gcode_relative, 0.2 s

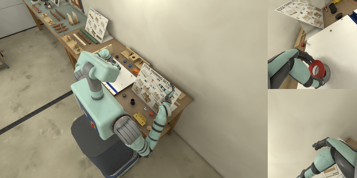R 457 -108 364, 32 93 17, 93 -28 -25, 81, tips 13 -10 103, 18 89 104, 3 90 105. L 418 487 68, -1 0 -100, -57 82 1, 49, tips 13 -7 104, 18 -68 105, 4 -69 105. Base. Camera -133 -480 1182, 38 47 -80, 77 -63 0

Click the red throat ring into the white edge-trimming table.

T2 G91 G1 X0.0 Y-0.1 Z-13.7 A0.0 B0.0 C0.0 S33.9
